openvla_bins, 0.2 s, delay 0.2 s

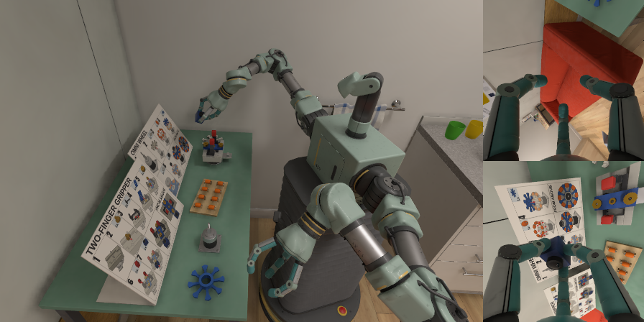R -169 -199 1235, -63 54 56, 53 83 -20, 32, tips 0 -31 146, 7 4 146, -28 16 146. L 56 272 642, -62 77 14, 37 13 92, 59, tips 0 38 146, 32 -19 147, -32 -19 147. Base. Camera 1711, 3 -78 -62

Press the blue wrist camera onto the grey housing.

128 128 128 128 128 128 30 128 128 128 128 128 128 128 128 128 128 128 128 128 128 128 107 128 128 128 128 128 128 128 128 128 134 151 110
